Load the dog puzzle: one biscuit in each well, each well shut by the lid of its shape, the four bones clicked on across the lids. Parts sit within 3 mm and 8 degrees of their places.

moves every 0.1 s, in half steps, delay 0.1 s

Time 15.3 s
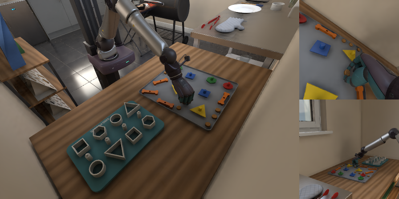C546 R536637376501600500560500420009t515530625i515564626m507543574r490540566l479539559e462540448

R496472499m500500497l501500497
R486444495t501512497i502488497m500500497r500500497
R469418485500502500500m500500497r500500497l501501498
R445412473500504500500m500500497l501501498
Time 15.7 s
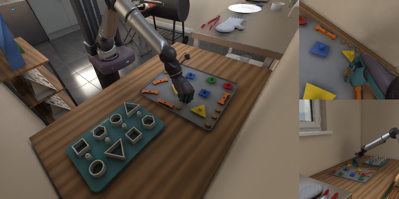C546 R536633375500600500560500420008t515530624i516563625m507543571r490540562l479539556e460538449

R422424462500506500500i502488496m500500497r500500497l500500498
R403444453500508500500m500500497l500500498
R392466448500510500500
R389480446500510500500m500500497r499501498l500501498
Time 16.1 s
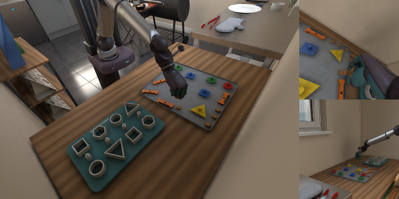C546 R524620369500600500558500418008t515530624i516562626m507544567r491540559l479540554e450532450

R387490445500508500500
R386496446500508500500
R386498446500510500500m500501498r500501499l500501499
R386498446500510500500
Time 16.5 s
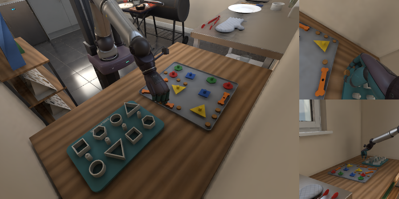C546 R506617360500600500553500415008t515530624i516563625m507544565r490541557l479541552e440530448

R386500446500510500500
R384500445500510500500i501489497r500501499
R384500445500510500500
R387498445500508500500
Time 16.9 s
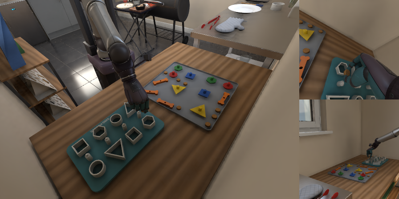C546 R484618349500600500547500412009t515530624i516563625m507545563r490542557l478542551e432530444

R387498445500508500500
R386498446500510500500
R386498446500510500500
R386498446500510500500
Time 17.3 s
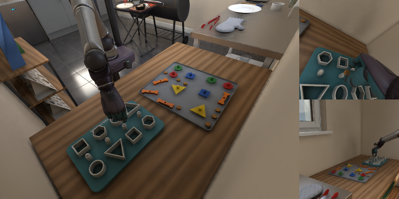C546 R463618339500600500542500409008t515530624i515563626m507545563r490542556l478542551e424532440

R386498446500508500500
R388500447500510500500
R388500447500510500500
R394500449497510500500
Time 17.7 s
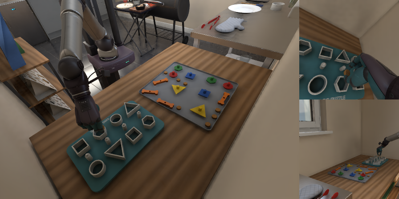C546 R443618328500600501537501407008t515530624i515563626m507545563r490542556l478542551e416536435

R403504453497508500500
R425508464500508500500
R452516478500508500500
R475518490
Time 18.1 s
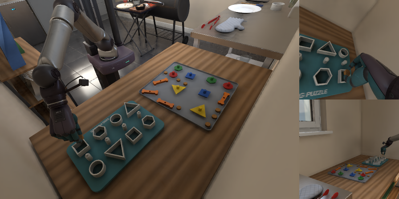C546 R427618320500600500532500405008t515530624i515563626m507545563r490542556l478542551e409542429

R490518497
R496514502
R500510503
hold
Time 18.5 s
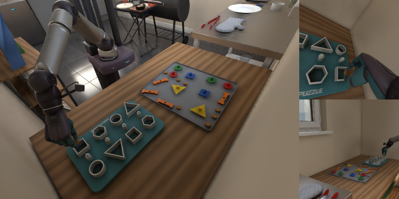C546 R422621318501600500530500404008t515530624i515563626m507545563r490542556l478542551e408544427

R500502503
R500500503
hold
hold
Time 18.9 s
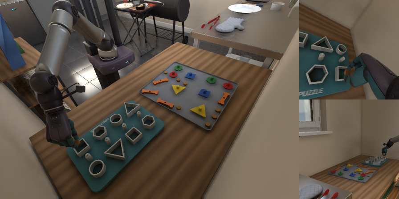C546 R422623318500600500530500404008t515530624i515563626m507545563r490542556l478542551e408544427

hold
hold
R502496504
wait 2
R502498501
hold
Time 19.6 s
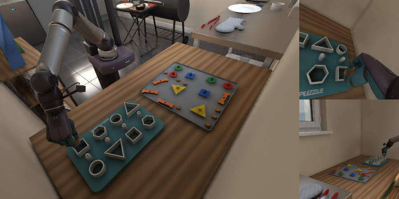C546 R423623318500600500530500404008t515530624i515563626m507545563r490542556l478542551e408544427

hold
R502510501
R504520498
R504522498
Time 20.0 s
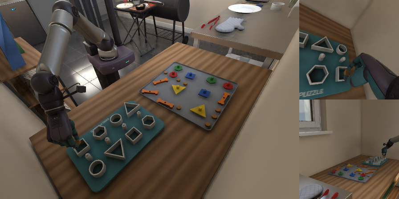C546 R423623318500600500530500404008t515530624i515563626m507545563r490542556l478542551e408544427

R501516498
hold
hold
hold
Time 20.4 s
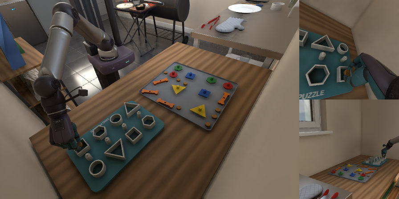C546 R423627317500600500530500404008t515530624i515563626m507545563r490542556l478542551e408545426

Rt501509498i502491498r500501500
Rt500503499i500497499r500501500
Rt500499500i500501500r500499500
Rt500497500i499503500r500499500
Rt500495500i500505500
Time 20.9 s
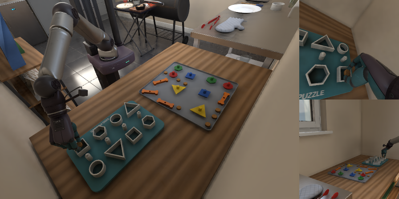C546 R423627317500600500530500404011t515529624i515565626m507545563r490542556l478542551e408545426

Rt500493500i500506500m500501503r500499504l501498502
Rt500496500i500504500m500499504l500499503
Rm500500506r500499507l501498506
Rm499500506
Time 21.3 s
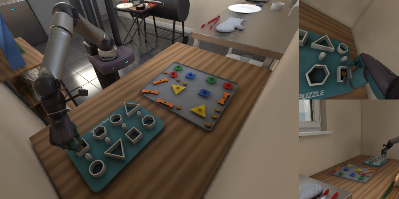C546 R423627317500600500530500404019t515523624i515570626m507545565r490541559l479540553e408545426

R500496503m499500506r500500504l500500503
Rm500499504l500500502
Rm500499503r500500502l500500502
Rm500500502
hold
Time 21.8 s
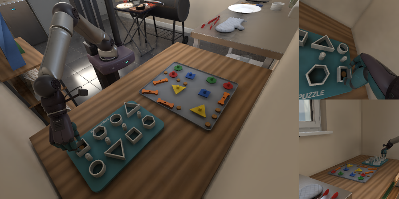C546 R423626317500600500530500404019t515523624i515571626m506543573r490541565l479539559e408545426

hold
R504476505
R511456508
R541444522
R571448535
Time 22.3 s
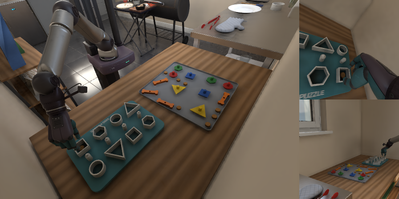C546 R424623318501600500530500404019t515523624i515571626m506544574r490541566l479539559e409544427

R597462547
R606478551
R611490554
R613496555
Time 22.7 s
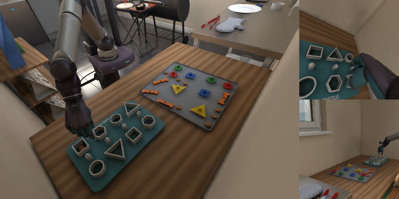C546 R441616326501600500530500404019t515523624i515571626m506544574r490541566l479539559e417537433

R613498555
R611498554
R611498554
R611498554
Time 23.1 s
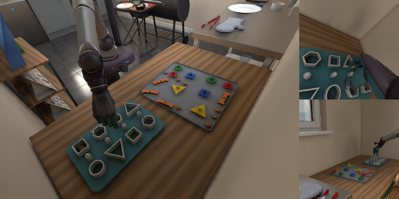C546 R462616335501600500530500404019t515523624i515571626m506544574r490541566l479539559e427533440

R611498554
R612498553
R611500554
R611498554e553502523
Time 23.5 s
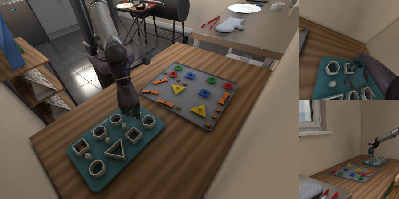C546 R482616345501600500530500404019t515523624i515571626m506544574r490541566l479539559e437531445

R611498554e553504523
R612498553e554506521
R612500553
R609502553
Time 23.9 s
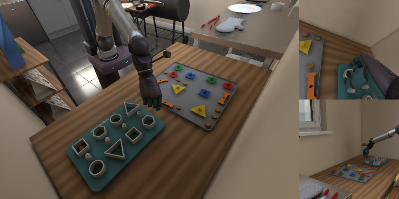C546 R502616355501600500530500404019t515523624i515571626m506544574r490541566l479539559e447531450

R608510552
R603520551
R585538543
R563550532
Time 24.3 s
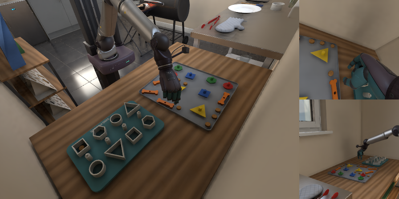C546 R522618364501600500530500405019t515523624i515571626m506544574r490541566l479539559e457534454

R534550517500500500500
R514540508
R502524501
R497514500
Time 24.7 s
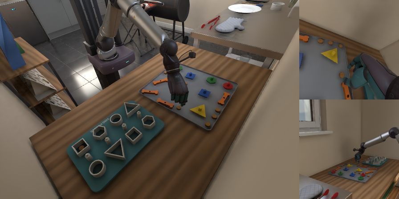C546 R528627367500600500530500404019t515523624i515571626m506544574r490541566l479539559e465538454

hold
hold
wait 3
R496498499
hold
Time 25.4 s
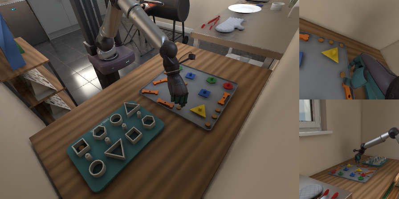C546 R528628367500600500530500405019t515523624i515571626m506544574r490541566l479539559e465538454

R496498499
hold
hold
R497514500
R497528500
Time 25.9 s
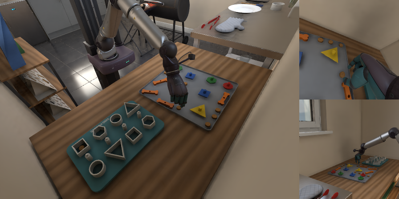C546 R528628367500600500530500405019t515523624i515571626m506544574r490541566l479539559e465538454

R497540500
R500538500
R499532502
R497524500
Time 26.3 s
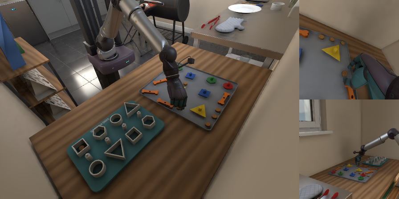C546 R528633367500600500530500405019t515523624i515571626m506544574r490541566l479539559e467540453

R497512500
hold
hold
Rt500505500i500493500
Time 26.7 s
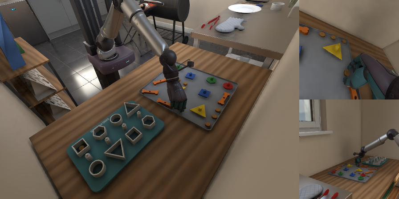C546 R528637367500600500530500405019t515523624i515570626m506544574r490541566l479539559e468541452

hold
R497502500t500505500i500492500
Rt500505500i501492499
Rt500504500i501492499
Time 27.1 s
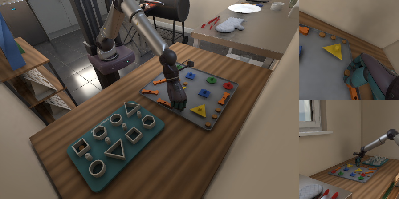C546 R528637367501600500530500405012t515528624i515565626m506544574r490541566l479539559e468541452

Rt500501500i501495499
Rt500505498i501492498m500500499r500500499
Rt501510497i502488496m500500497r500500497l500500497
R496498502t501513496i502487496
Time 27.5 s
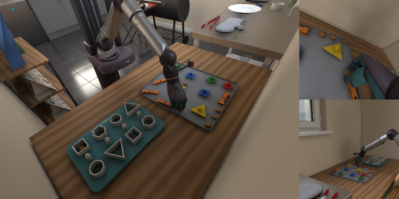C546 R528637367501600500530500405010t515528625i515562626m506544573r490541565l479539559e468542452

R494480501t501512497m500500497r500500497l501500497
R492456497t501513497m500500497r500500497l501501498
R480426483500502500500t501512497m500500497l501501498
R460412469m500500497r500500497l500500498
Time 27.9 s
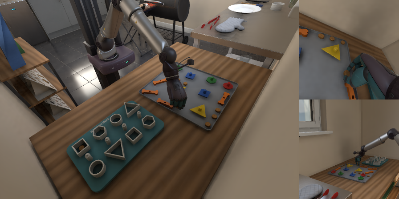C546 R528635367500600500530500405009t515529624i516561626m506544570r490541562l479540556e467540453

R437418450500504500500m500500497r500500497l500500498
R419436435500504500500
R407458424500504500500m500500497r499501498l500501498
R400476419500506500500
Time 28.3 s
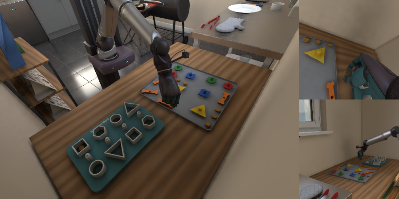C546 R518621359500600500528500404009t515529624i516561626m506544567r491540559l479540553e459536451

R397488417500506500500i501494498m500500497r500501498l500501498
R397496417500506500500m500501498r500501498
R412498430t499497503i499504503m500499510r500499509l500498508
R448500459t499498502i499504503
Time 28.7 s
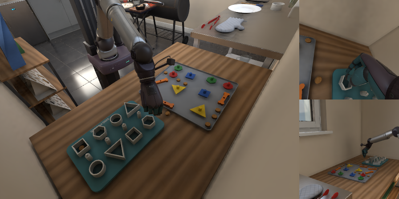C546 R498618342500600500524500403000t516539622i517551623m506545563r490542556l478541551e451537443

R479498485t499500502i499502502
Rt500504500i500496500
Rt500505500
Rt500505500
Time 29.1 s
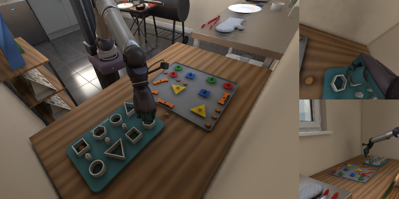C546 R494618338500600500524500403000t515539624i516553626m506543574r490540566l478539560e448538440

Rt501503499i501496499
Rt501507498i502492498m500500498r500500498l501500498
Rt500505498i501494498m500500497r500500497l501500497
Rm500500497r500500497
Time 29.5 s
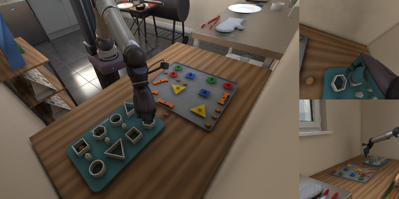C546 R494618338500600500524500403000t515540624i517551626m506543573r490540565l479539559e448538440

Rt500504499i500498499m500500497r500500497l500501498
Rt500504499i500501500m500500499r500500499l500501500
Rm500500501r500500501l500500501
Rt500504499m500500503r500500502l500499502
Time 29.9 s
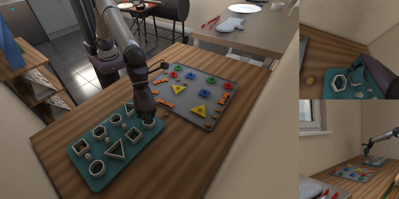C546 R494618338500600500524500403000t515539625i517550625m506543570r490540562l479540557e448538440

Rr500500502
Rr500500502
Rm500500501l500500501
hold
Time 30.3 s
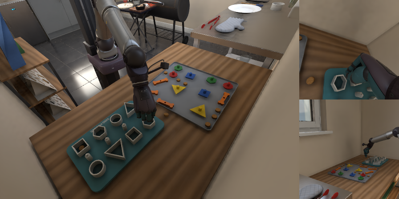C546 R494618338500600500524500403000t515539625i517550625m506543573r490540565l478539558e448538440

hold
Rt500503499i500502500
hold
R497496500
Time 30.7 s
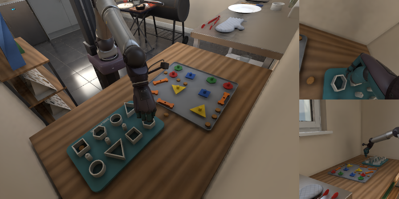C546 R494618338500600500524500403000t515538625i517550625m506543574r490540565l478539559e448538440

R497488500t500498500i499507502
R499478502t500489500i498516502m500500501
R499470502t500485499i498522501r500500501
R499472502t500487499i498516499
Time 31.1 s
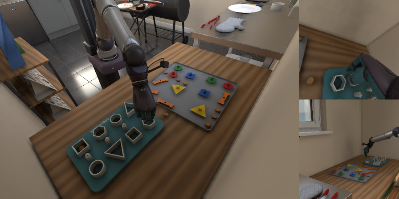C546 R494616338500600500524500403000t514536625i517555627m506543574r490540565l478539559e448537441

hold
hold
Ri500501499
hold
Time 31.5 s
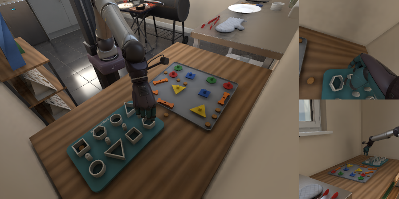C546 R494613338500600500524500403019t515523624i515571626m507543574r490540566l478539559e447536441

hold
hold
hold
hold
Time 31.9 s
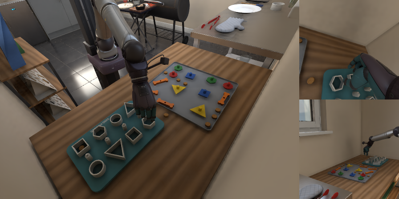C546 R494613338500600500524500403019t515523624i515571625m507543574r490540566l478539559e447536441

hold
R499500502
hold
Rt501501501
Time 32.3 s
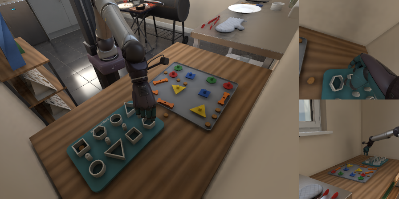C546 R494613338500600500524500403019t515523624i515571625m507543574r490540566l478539559e447536441

hold
hold
hold
hold
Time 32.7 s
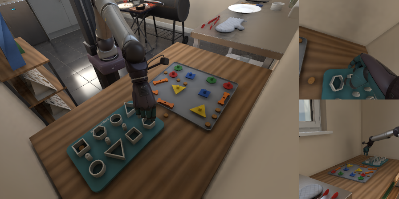C546 R494613338500600500524500403018t515524625i515571625m507543574r490540566l478539559e447537441

hold
hold
hold
hold
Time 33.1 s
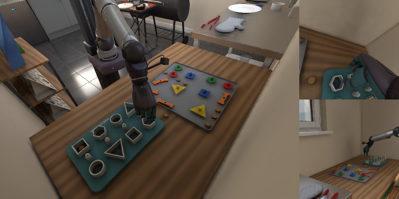C546 R494613338500600500524500403018t515524625i515571625m507543574r490540566l478539559e447537441

hold
hold
hold
hold
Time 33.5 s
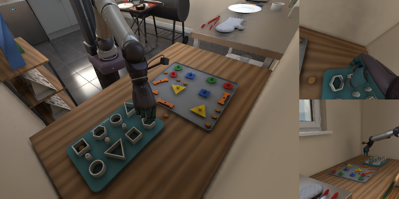C546 R494613338500600500524500403018t515524625i515571625m507543574r490540566l478539559e447537441

hold
hold
hold
hold
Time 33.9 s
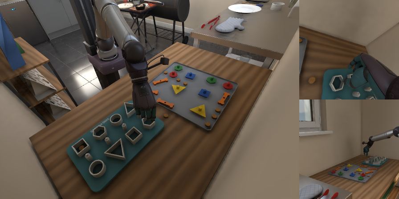C546 R494613338500600500524500403018t515524625i515571625m507543574r490540566l478539559e447537441

hold
hold
hold
hold
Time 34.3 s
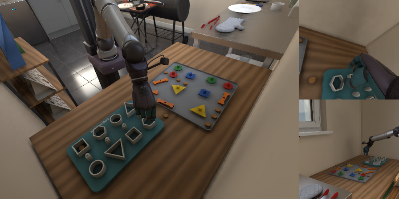C546 R494613338500600500524500403018t515524625i515571625m507543574r490540566l478539559e447537441

R502498504
R516500516500498500500
R531504532
R551508553500496500500
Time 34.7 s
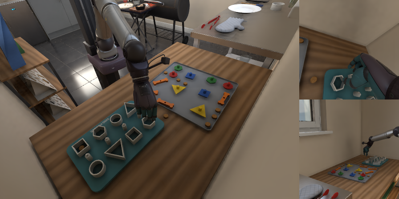C546 R496613340500600500524500403018t515524625i515571625m507543574r490540566l478539559e448536442

R562510568500494500500
R567512572500494500500
R560514564500494500500
R542520544500494500500
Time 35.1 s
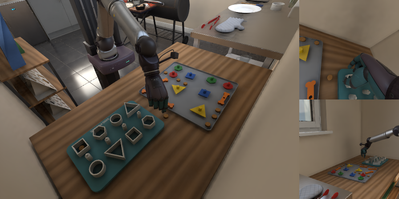C546 R507615351500600500527500404018t515524625i515571625m507543574r490540566l478539559e452534448

R521522525
R507518510
R501512506
R499504502
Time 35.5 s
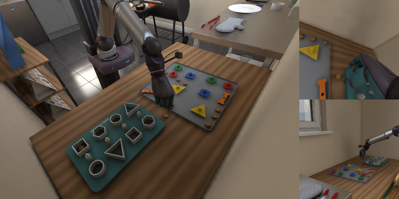C546 R511619356500600500530500404018t515524625i515571625m507543574r490540566l478539559e454534450

hold
hold
hold
R497514500
R497530500
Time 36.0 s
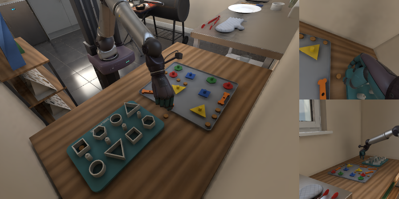C546 R511619356500600500530500404018t515524625i515571625m507543574r490540566l478539559e455534450

R497546500
R497548500
R497542500
R497538500
